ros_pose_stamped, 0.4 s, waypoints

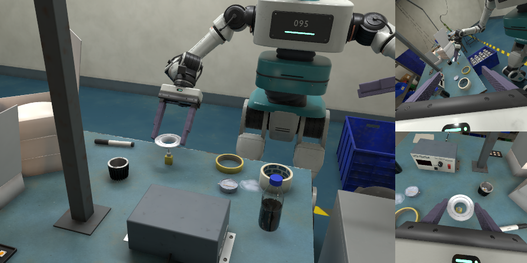R 556 -337 89, 68 -4 -73, -6 -100 0, 83. L 489 179 290, -2 -93 -37, -90 18 -39, 128. Camera 1414 -22 586, -86 -22 -46, -27 96 4
right_pose: {position: {x: 0.5563, y: -0.3368, z: 0.0886}, orientation: {x: 0.930, y: -0.028, z: 0.367, w: 0.011}}
right_gripper: {position: 0.0833}
left_pose: {position: {x: 0.4888, y: 0.1791, z: 0.2896}, orientation: {x: 0.437, y: -0.702, z: 0.470, w: 0.308}}
left_gripper: {position: 0.1280}

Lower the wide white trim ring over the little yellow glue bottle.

right_pose: {position: {x: 0.5625, y: -0.3356, z: 0.0441}, orientation: {x: 0.929, y: -0.028, z: 0.368, w: 0.011}}
right_gripper: {position: 0.0780}
left_pose: {position: {x: 0.4890, y: 0.1792, z: 0.2896}, orientation: {x: 0.437, y: -0.702, z: 0.470, w: 0.308}}
